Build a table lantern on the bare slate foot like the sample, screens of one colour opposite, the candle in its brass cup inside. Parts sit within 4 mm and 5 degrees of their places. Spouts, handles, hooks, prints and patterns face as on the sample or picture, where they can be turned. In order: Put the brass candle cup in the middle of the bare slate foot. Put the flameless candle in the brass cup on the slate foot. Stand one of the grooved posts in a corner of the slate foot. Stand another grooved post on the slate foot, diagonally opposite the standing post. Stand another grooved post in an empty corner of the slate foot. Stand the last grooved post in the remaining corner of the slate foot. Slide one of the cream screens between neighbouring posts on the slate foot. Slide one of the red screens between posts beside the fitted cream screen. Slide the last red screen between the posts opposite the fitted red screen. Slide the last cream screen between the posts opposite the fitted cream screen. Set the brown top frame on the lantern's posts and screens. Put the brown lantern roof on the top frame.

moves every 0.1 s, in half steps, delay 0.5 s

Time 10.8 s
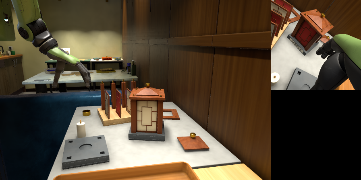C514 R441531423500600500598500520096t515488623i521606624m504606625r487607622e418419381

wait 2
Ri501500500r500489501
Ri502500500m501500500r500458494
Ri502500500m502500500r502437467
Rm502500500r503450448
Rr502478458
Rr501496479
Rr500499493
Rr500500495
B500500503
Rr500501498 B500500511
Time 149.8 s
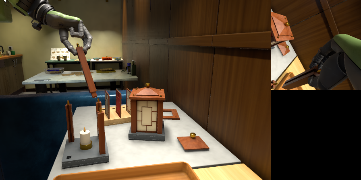C514 R456499405537584460590478537015t515531624i523560625m506561625r490543556e392429353

R469584480517510517500e502498500
R481590485519500519500e510488503
R489590487519492521500e506494502
R493584487521488521500
R491574487521488519500
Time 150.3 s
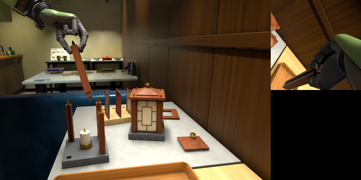C514 R453502397530586458596474514015t515531624i523560625m506561625r490543556e387435351

R489564487521490517500
R489552487517490513500
R491538489513492511500
R490526493509494509500
R494516496506496506500
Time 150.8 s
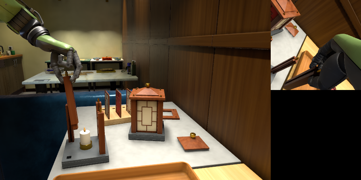C514 R448525393514596474598490514015t515531624i523560625m506561625r490543556e388435351

hold
R500502500502500500500
hold
hold
hold
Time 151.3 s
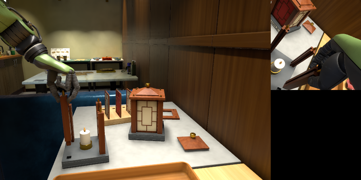C514 R445536391505599487598498521015t515531624i523560625m506561625r490543556e387435351

hold
hold
R500498500
hold
hold
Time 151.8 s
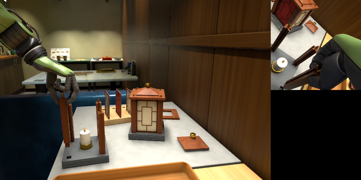C514 R445537391504599488598498521015t515531624i523560625m506561625r490543556e387436351

R500504500
R500516500e502514500
R500530500e504528500
R500538500e504536500
R502532500e504530500
R502516502e502516500
R500502502
hold
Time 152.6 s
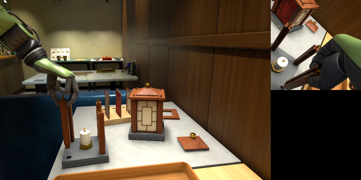C514 R445540390504599488598499521015t515531624i523560625m506561625r490543556e387439351

hold
hold
R498500498
R498500496500502500500
hold
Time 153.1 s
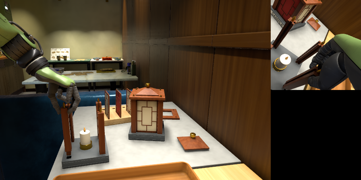C514 R445544391504599488598498521015t515531624i523560625m506561625r490543556e387443351

hold
hold
R500504500e500506500
R500514500e500516500
R500522500e500524500
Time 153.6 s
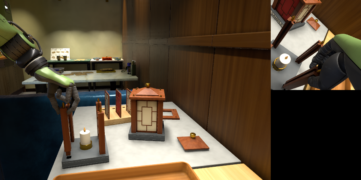C514 R445544390504599488598498520015t515531624i523560625m506561625r490543556e386444351

R500518502e502520500
R500508502e502508500
Re500504500
hold
hold
Rt501512497i499493498m500494498
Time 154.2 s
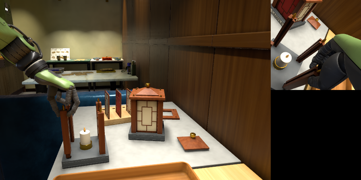C514 R445548390504599488598498520015t514531624i523560625m506561625r490543556e386447351

Rt500502500i500499500m500499500
Rt500499500i500501500m500501500
Rt500498500i500503500m500503500
Rt500497500i500504500m500504500
Rt500496500i500506500m500505500r500499502
Rt501497500r500499505
Rr500497506
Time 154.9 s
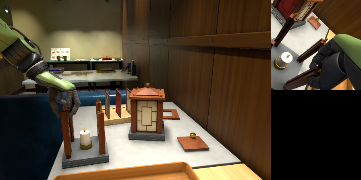C514 R445548390504599488598498520017t514530624i524561626m506562625r490543556e387447351

Rr500498506
Rr500499505
hold
Rr500500502
hold
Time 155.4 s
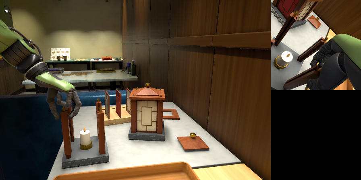C514 R445548390504599488598498520027t515525624i524568625m506568625r490541560e386447351

Rr500500501
hold
R500496500
R500486500e500486500
R500472500e500474500
R500466500e500466500
R498470500e498472500
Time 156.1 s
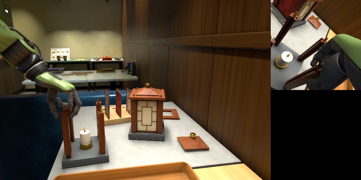C514 R445548390504599488598498520028t515525624i524568626m506568625r490540566e386447351

Re498488500
R500498500
hold
hold
hold
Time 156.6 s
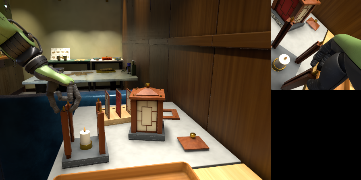C514 R445542390504599488598498520028t515525624i524568626m506568625r490540566e386441351

R496500500498504500500t500505500i500495500m500496500
R492500499496506500500
R492500499i500494500m501496500
Rt500504500i500494500m501496500
Ri500494500m500496500
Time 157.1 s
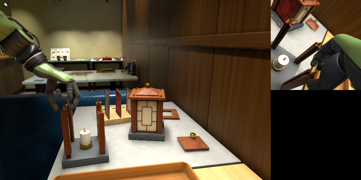C514 R445542390504599488598498520028t515525624i524568626m506568625r490540566e386441351

Rt500504500i500495500m500495500
Rt500504500i500500499m500495500
Rt500504500m500496500
Rt500500499i500498500m499500500
Rt500504499i500494500m500499499r500500499
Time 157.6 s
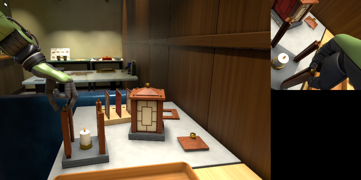C514 R444542390504599487598499518014t515532624i524560626m507562625r490540566e386441351

Rt500499500i500499500m500499500
R500506502t500501500i500499499m500499500r499500500e502504500
R500520502t500504499i499498499m500498500r500500499e502518500
R500532500t501507498i499497499m500497499r500500497e502532500
R498542494t501509498i500498500m500497499e498538500
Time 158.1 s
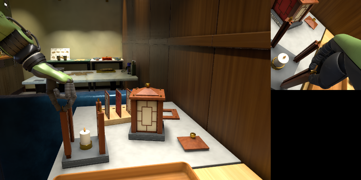C514 R444542390504599487598499518006t515536624i524557626m506557625r490540566e386441351

R501540488t502510497i500498500m500498499r500500497e496532498
R501526486t502512497m500498499r500500497
hold
Rr500501497
Rr500501497
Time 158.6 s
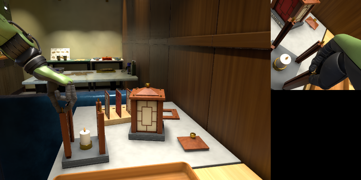C514 R444545392505599487598498518004t514535624i523554624m506553624r490540563e387446351

hold
R493518483
R493508483r500501498e486500495
R493498483e486488497
R495492486t501509497r500501499e490484497
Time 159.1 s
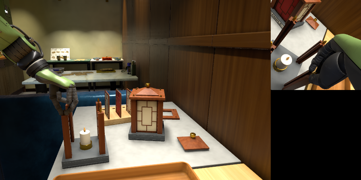C514 R445546392505599487598497517002t515536624i523554624m506552623r490541558e388447351

Rt500509497i499493498m500497499r500501500
Rr500501500
Rt500507498i498492497
Rt500506498i498494498m499498499
Rt500505499m500499500
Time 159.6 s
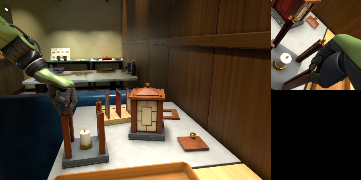C514 R444545390504599487598498517002t515538624i524557626m506553624r490542556e386445351

Rt500504499i499496499m500501500r500499501
R502498502500498500500t500503499r500499502
R504498504502496500500t500502499i500497499m500501500r500499503
Rt500501500r500499504
hold
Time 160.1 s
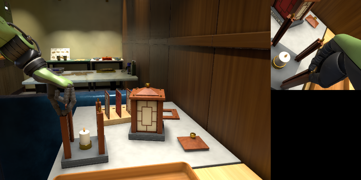C514 R444545390504599487598499517002t515537624i524556626m506552624r490543556e386445351

Rt499502500m500498500r500499503
Rm500499500
Rt500502499
Rt500500499i500499500m500501500r500500499
Rt500499500i500501500
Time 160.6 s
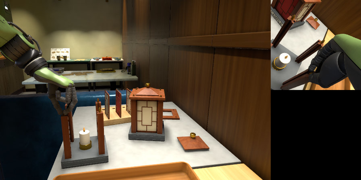C514 R445545390504599488598498519002t515537625i524554625m506554624r490541560e386444351

Rt500497500i500503500m500503500
Rt500496501i500504500m500504500
Rt500495500i500506500m500505500
Rt500488500i500513500m500513500r500500502
Rt500487500i500515501m500515501r500500504
hold
Ri500505500r500500503
Rt500499500
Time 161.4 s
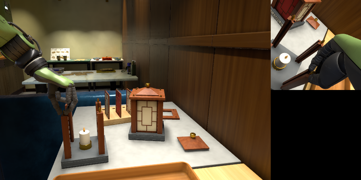C514 R445545390504599488598498519008t515534625i524557625m506557625r490541561e386444351

hold
hold
hold
hold
hold
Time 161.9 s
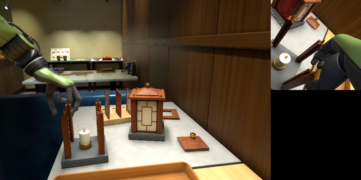C514 R445545390504599488598499519037t515521625i524572625m506572625r490541565e386444351

R500498500
R500488500e500488500
R500472500e500472500
R500456500e504458500
R498448500e504450502
R498450500e500454500
R498462500e494464498
R500478498e494482498
hold
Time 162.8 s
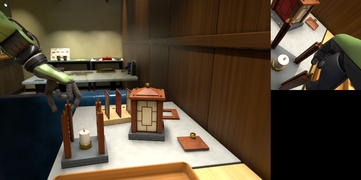C514 R445539390504599488598499519037t515521625i524573625m506573625r490541566e387439351

hold
hold
R500500502
hold
B500500505
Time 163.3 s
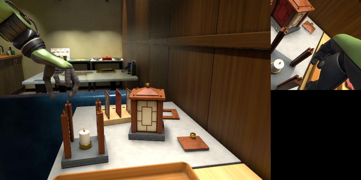C514 R445531390504599488598498519037t515521625i524573625m506573625r490541566e386431351

B500500516
B500500531
B500500545
R502498504 B500500557
R502498504 B500500566
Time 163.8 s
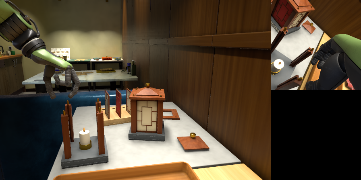C514 R445532390504599488598498520037t515521625i524573625m506573625r490541566e387431351

B500500571
B500500574
B500500574
B500500570
B500500563
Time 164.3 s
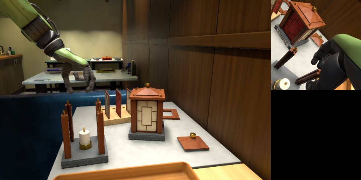C514 R456531412506599489593498536037t515521625i524573625m506573625r490541566e406431363

B500500553
B500500542
B500500527
B500500513
R500502498
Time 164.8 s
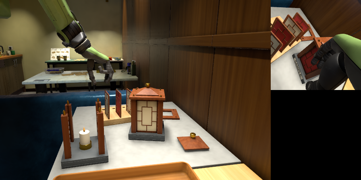C514 R466531447509599491581499559037t515521625i524573625m506573625r490541566e430430386

hold
hold
hold
R500500502
hold
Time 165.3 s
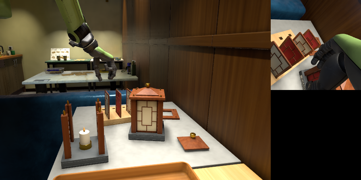C514 R467531459510599491575499566037t515521625i524573625m506573625r490541566e437431396

hold
R506496504504500496500t500506500i500495500m500495500
R511492513509502491500
R515488519511504487500t500506500i500495500m500494500
R520488525513510483500t500504499i500498500m500498499
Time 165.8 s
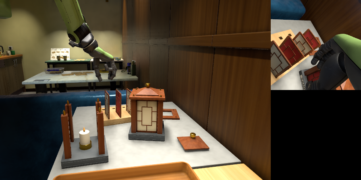C514 R467532459510599492575498566037t515521625i524573625m506573625r490541566e437431396

R526492530513518481500t500508498i499496499m500496499r500500498
R529498538511526481500t500500499i500499500m500499500r500499500
R533502546507532484500t500498500
R536502555501534492500t500496501
R542500561492534501500r500500501
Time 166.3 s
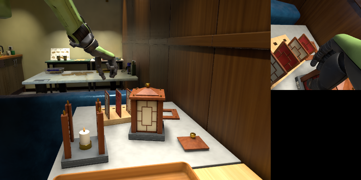C514 R471529463518598499577487563024t515528625i524567625m506567625r490541566e427443389

R548496563485530509500
R550492566481522517500
R548490563479512521500
R542488555481504519500
R535488543485498517500
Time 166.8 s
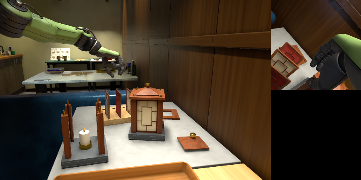C514 R480530474527596494589477539023t515528624i524566625m506565625r490540566e410483402

R524492530489496511500
R515494519493496508500
R505496508
R502498502500498500500
hold
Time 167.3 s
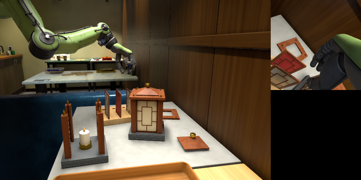C514 R491528490509597476595499532023t515527624i524566625m506565625r490540566e417495437

hold
R500498500500500500500
hold
R500502500
R500514500e500514500
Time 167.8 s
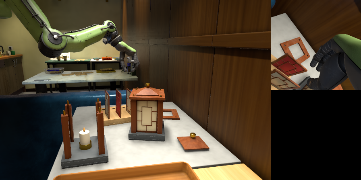C514 R493527492506596473594503534023t515527624i524566625m506565625r490540566e419494442

R500528500e500530500
R500542500e500542500
R500552502e498546500
R500554502e498548500
R498550502e498546500
R498546500e500544500
R500546500e500544500
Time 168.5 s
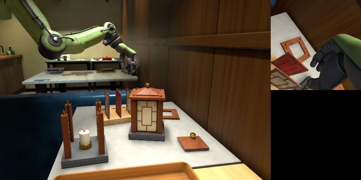C514 R493531492506596473594504534023t515527624i524566625m506565625r490540566e419500442

R500544500e500544500
R500544500e500544500
R500544500e500544500
R500540502e502542500
R500530502e504540500
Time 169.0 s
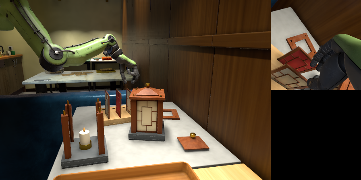C514 R493545492506596473594504534023t515527624i524566625m506565625r490540566e418512442

R500518500e502528500
hold
hold
R498500500
hold
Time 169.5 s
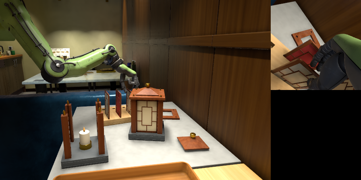C514 R493556492506596473594504534023t515527624i524566625m506565625r490540566e419524442

hold
Rt500505500i500495500m500495500
hold
Rt500505500i500495500m500495500
Rt500504500i500495500m500495500
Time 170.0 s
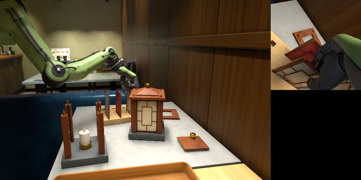C514 R493558492506596473594503534023t515527624i524566625m506565625r490540566e419525442

Rt500504500i500495500m500495500
Rt500504500i500494500m500495500
Rt500504500i500494500m500495500
Rt500504500i500494500m500495500
Rt500501499i499499499m500499499
Rt501508497i499497498m500497498r500500499
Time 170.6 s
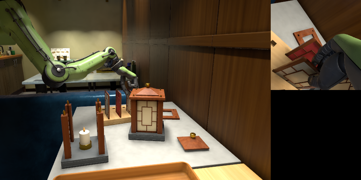C514 R493558492506596473594503534010t515534624i524559626m506558625r490540566e419525442

Rt501515494i498495497m499495496r500500497
Rt502517494i498492497m499493496
Rr500500497
Rr500500497
hold
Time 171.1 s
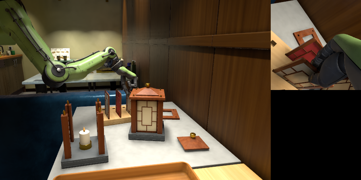C514 R493558492506596473594503534003t515536625i524553626m507554625r490540566e419525442

Rr500500497
hold
R500496500r500501497
R500486500e500488500
R500472500e500472500
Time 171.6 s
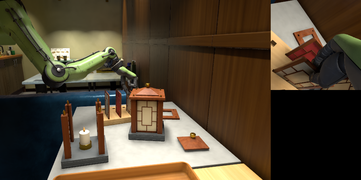C514 R493558492506596473594503534000t515538624i523553625m506553625r490540562e419525442

R500458500t501515495r500501498e500460500
R498448500e502456500
R500446500e502454500
R500450500r500502499e502454500
R500452500e500454500
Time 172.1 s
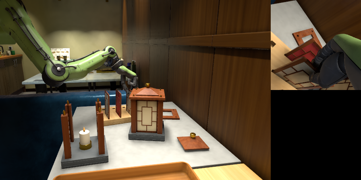C514 R493555492506596473594503534000t515538624i523553625m506553625r490541558e419523442

R500454500e500456500
R500454500e500456500
R500454500e500456500
R500454500e500456500
R500458500e500456500
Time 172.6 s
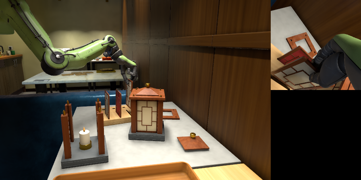C514 R493541492506596472594503534000t515538624i523554625m506553625r490543555e419510443

R500468500e496458498
R498482500e496472498
hold
R500498500
hold
